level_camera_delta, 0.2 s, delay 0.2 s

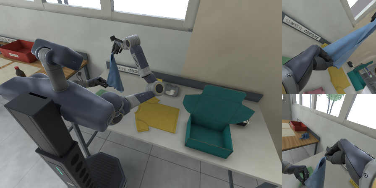R -173 451 942, -48 85 20, -22 -34 91, 0, tips 14 43 125, 22 50 126, 4 48 126, -12 47 121, -28 49 110. L -245 698 901, 94 13 -32, -32 0 -95, 0, tips 15 -41 125, 22 -51 126, 4 -50 126, -12 -47 122, -28 -49 109. Base. Camera 923, 2 66 75, 100 -4 0

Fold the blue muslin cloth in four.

R500500500t502509497i499495498m500496498r500501500l500501500 L488494508501489505501t501487496i499508497m500502499r500499500l500500500 B500500500
